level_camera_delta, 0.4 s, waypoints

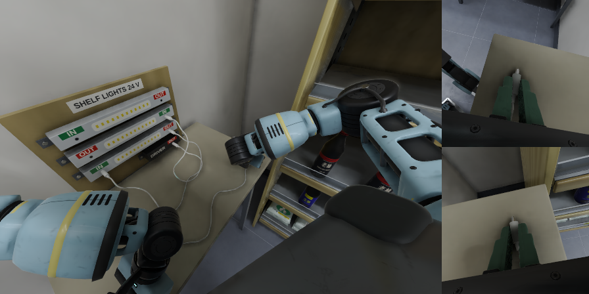R 133 485 453, 39 74 55, 81 0 -58, 10. L -192 484 1, -39 74 -55, -81 1 58, 10. Base. Camera 501, 0 68 73, 100 0 0

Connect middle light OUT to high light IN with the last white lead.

R450429492498483513490 L485434532499521500490
